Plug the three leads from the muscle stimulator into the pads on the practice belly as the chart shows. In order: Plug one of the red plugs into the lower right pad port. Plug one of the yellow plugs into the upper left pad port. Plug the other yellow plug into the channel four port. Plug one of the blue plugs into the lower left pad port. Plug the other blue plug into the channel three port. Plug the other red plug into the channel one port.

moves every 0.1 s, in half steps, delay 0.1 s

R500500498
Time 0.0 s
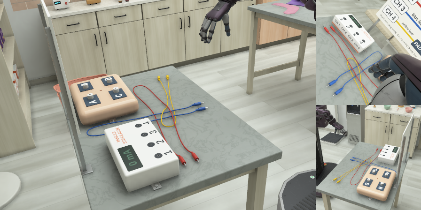C530 R547580512500600500416500446081t513490603i518589604m503590605r489590602l476588586e614529571

Rm500499500
Ri498500500m500484499r500491501l500498501
Ri496500500m500463488r500464495l502480506
Ri496500500m501453468r502446473l505455497
Ri497500500m502465463r502457456l506449473
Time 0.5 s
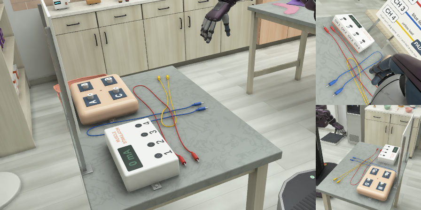C530 R547580512500600500416500446068t513490603i514589604m504552592r490553596l478565591e614529571

Rl503468461
Rm501496489l502490471
Rm500499495
Rt500501500i500499500m500500496r500501496l501500495
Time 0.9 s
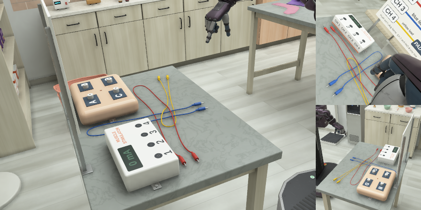C530 R547580512500600500416500446061t513489603i513589604m505536566r491533559l482532554e614529571

R495498481t500508501i500491500
R487498453t500512496i500486493
R484500449t500514490i500485487r500500499l500500499
R491502468t500512487i500489488
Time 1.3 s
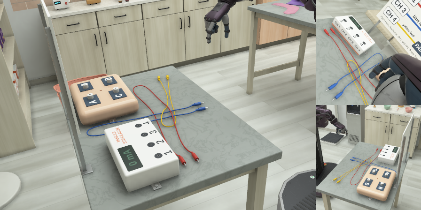C530 R545580506500600500416500446040t513502600i513573598m505536563r491534556l482533550e609527567

Rt500510490i500490493
Rt501511495i501489498
Rt501511498i501492500
Rt500505499
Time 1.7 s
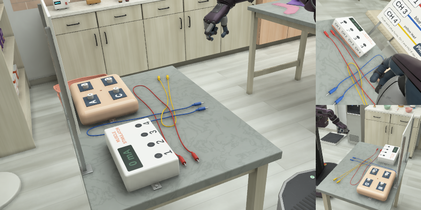C530 R545580505500600500416500446020t514516591i514560591m505536563r491534556l482533550e609527567

Ri500497500
R501498496
Rt500501500
Rt501504500i500499500
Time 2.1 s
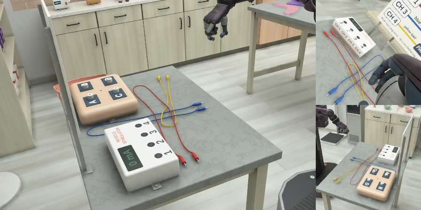C530 R544580505500600500416500446017t513518590i514558591m505536563r491534556l482533550e609527567

R503500496t501500500i500499500
Rt501504499i501494498m500500498r500500499l500500499
Rt500502500i500499500m500500499r500500499l500501500
Rt500504499i500497499l500500499 B501500500
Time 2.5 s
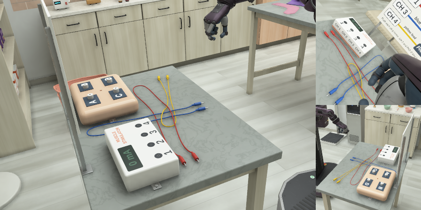C530 R545580505500600500416500446012t514521590i515554591m505536561r491534555l482533550e609527567

Rt500500501i500503501m500500501r500500501l500500501 B508498497
B521495493
B535491489
B547487485
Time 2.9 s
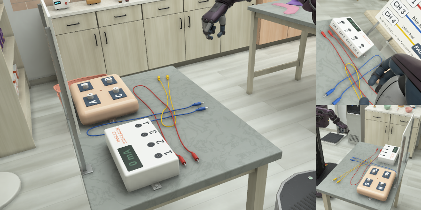C530 R539580505500600499415500447013t514522591i515557591m505536562r491534556l482533551e603527565

Rl501500499 B556485482
B561484481
B561484481
B559484481
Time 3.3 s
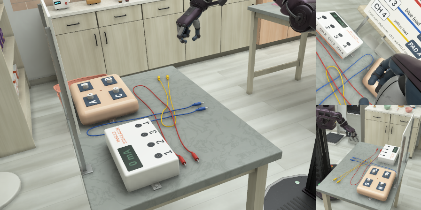C530 R515580505500600500412500452013t514521591i515557591m505536562r492534556l482533550e583527562

B552486483
B543488486
B530492490
B515496495
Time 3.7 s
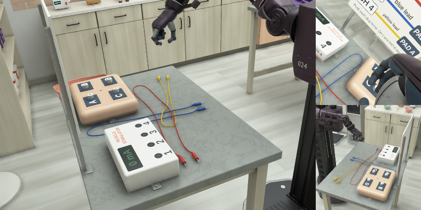C530 R497581506501600500411500455013t514521591i515557591m505536562r492534556l482533550e569526560

hold
hold
hold
hold
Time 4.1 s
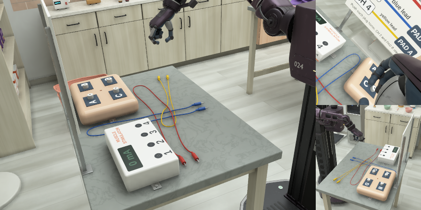C530 R498580506500600500410500455013t514521591i515557591m505536562r492534556l482533550e568526560

hold
hold
hold
R502500498
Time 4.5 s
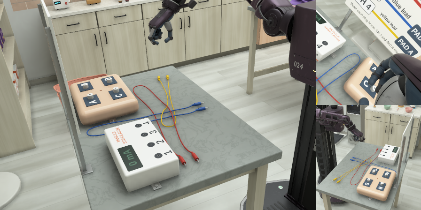C530 R497580506500600500410500455013t514521591i515557591m505536562r492534556l482533550e568527560

R500506502498502500500
R499518508496506497500e498520514
R499534516493510495500e496538524
R501552520491514490500e491558531
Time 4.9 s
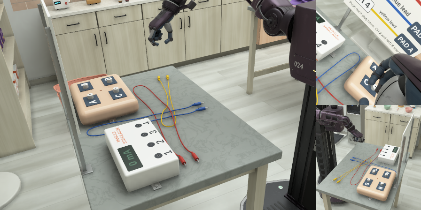C530 R497584508502600497409500459013t514521591i515557591m505536562r492534556l482533550e568530562

R501572520488518488500e486578534
R502590512486522486500e480596535
R505606495484520485500e475612530
R507616471482518485500e467624519
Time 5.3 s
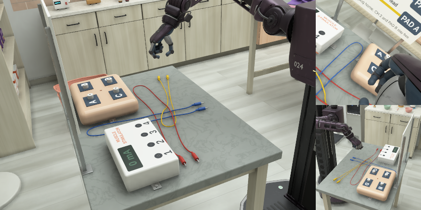C530 R497600510510599487405505470013t514521591i515557591m505536562r492534556l482533550e564547569

R511622443483516483500e457634503
R516620415482514485500e450638484
R521608386482508487500e445636465
R527594361481504491500e440626446
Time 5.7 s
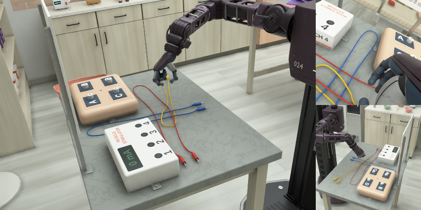C530 R500623495518595473403512478013t514521591i515557591m505536562r492534556l482533550e555574567

R530570341482498497500e435614425
R539550334484496501500e437596413
R546530333483494505500e441580403
R549510340483492507500e446560400
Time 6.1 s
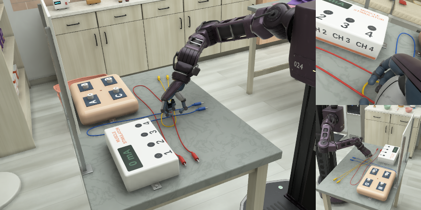C530 R507634464520591463404510475013t514521591i515557591m505536562r492534556l482533550e542594551

R553498353482490509500e453546403
R551488375484490510500e464532413
R545484398486492510500e471520428
R537482423489494508500e479512442
